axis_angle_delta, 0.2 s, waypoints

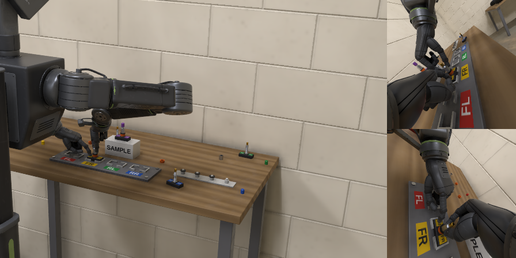R 403 -59 916, 0 0 -100, 74 67 0, 2, tips 11 29 105, 15 50 106, 5 38 59, -8 34 52, -18 34 47. L 390 16 876, 9 -20 -98, -42 88 -22, 0, tips 27 -65 79, 24 -92 101, 5 -34 54, -9 -32 49, -19 -31 46. Base. Camera -1047 -973 1567, 89 33 -31, 37 -93 5

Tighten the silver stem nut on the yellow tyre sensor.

right position: 0.0 0.0 0.0; gripper: 0.0; thumb: 0.6 1.4 -0.5; index: 0.1 -1.2 -0.5; middle: 0.0 0.0 -0.1; ring: 0.0 0.0 -0.1; little: 0.0 0.0 0.0
left position: 0.0 0.1 -0.3; rotation: 0.96 0.28 0.07 0.8; thumb: 0.0 0.0 0.0; index: -0.1 0.7 0.2; middle: 0.0 0.1 0.0; ring: 0.0 0.0 0.0; little: 0.0 0.0 0.0
base: 0.0 0.0 0.0
